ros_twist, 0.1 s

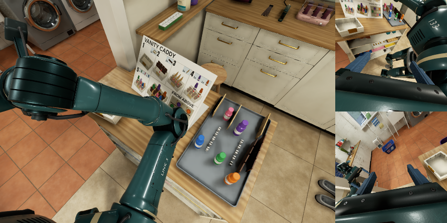R 373 -46 1299, 48 75 -46, 64 -66 -39, 86. L 241 259 1183, 0 -81 -59, -99 -9 13, 110. Base. Camera 118 -336 1542, 53 -7 -84, -15 -99 -1

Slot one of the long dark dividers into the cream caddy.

right_twist: {linear: {x: 0.010, y: -0.231, z: -0.051}, angular: {x: -0.19, y: -0.02, z: -0.39}}
right_gripper: {position: 0.046}
left_twist: {linear: {x: 0.000, y: 0.000, z: 0.000}, angular: {x: 0.00, y: 0.00, z: 0.00}}
left_gripper: {position: 0.110}
cmd_vel: {linear: {x: 0.000, y: 0.000}, angular: {z: 0.00}}
